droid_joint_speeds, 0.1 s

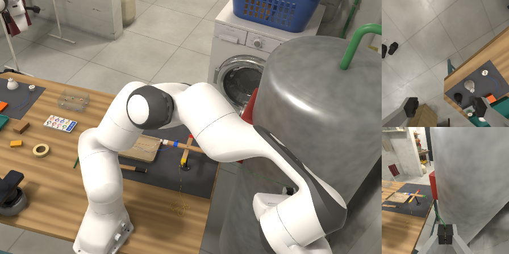R joints -52 28 -66 100 75 126 47, 105 -898 414, 92 26 -31, 27 -96 0, 1. L joints -64 66 84 97 -67 78 -189, 722 419 227, 6 -2 -100, -62 -79 -2, 80. Camera -525 -776 1218, 68 17 -72, 32 -95 7

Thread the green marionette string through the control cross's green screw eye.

[-0.03, 0.02, 0.01, -0.02, 0.01, 0.02, -0.01, 0.98, 0.00, 0.00, 0.00, 0.00, 0.00, 0.00, 0.00, 0.00]
